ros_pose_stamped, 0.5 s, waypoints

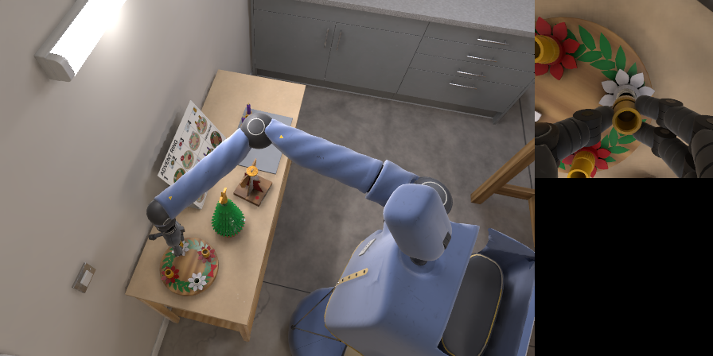R 813 181 100, 0 0 -100, 73 -69 0, 18, tips 0 -21 176, 15 21 177, -15 20 178. Base. Camera 244 424 1576, 25 -42 -87, -85 -52 1
pose: {position: {x: 0.8127, y: 0.1807, z: 0.0996}, orientation: {x: 0.918, y: 0.397, z: 0.001, w: 0.000}}
gripper: {position: 0.0182}
thumb: {thumb_x: 0.0000, thumb_y: -0.0207, thumb_z: 0.1761}
index: {index_x: 0.0152, index_y: 0.0205, index_z: 0.1774}
middle: {middle_x: -0.0152, middle_y: 0.0196, middle_z: 0.1778}
base: {forward: 0.0000, left: 0.0000, turn_left: 0.000}

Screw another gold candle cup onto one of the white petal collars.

pose: {position: {x: 0.8158, y: 0.1847, z: 0.0778}, orientation: {x: 0.918, y: 0.397, z: 0.002, w: 0.000}}
gripper: {position: 0.0032}
thumb: {thumb_x: 0.0000, thumb_y: -0.0127, thumb_z: 0.1732}
index: {index_x: 0.0152, index_y: 0.0144, index_z: 0.1755}
middle: {middle_x: -0.0152, middle_y: 0.0133, middle_z: 0.1757}
base: {forward: 0.0000, left: -0.0001, turn_left: 0.000}
